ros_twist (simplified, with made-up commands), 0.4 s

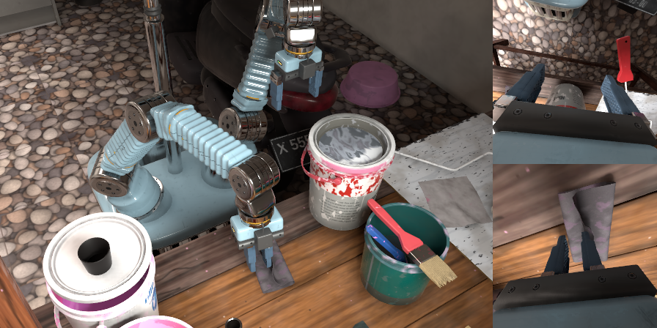R 579 -44 24, 15 -3 -99, 17 99 0, 24. L 321 204 191, 0 0 -100, 0 100 0, 94. Camera 1104 -363 898, -63 35 -69, 49 87 -1

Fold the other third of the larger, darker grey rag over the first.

right_twist: {linear: {x: -0.070, y: -0.087, z: 0.096}, angular: {x: -0.01, y: -0.06, z: 0.04}}
right_gripper: {position: 0.065}
left_twist: {linear: {x: 0.000, y: -0.001, z: 0.000}, angular: {x: 0.00, y: 0.00, z: 0.00}}
left_gripper: {position: 0.094}
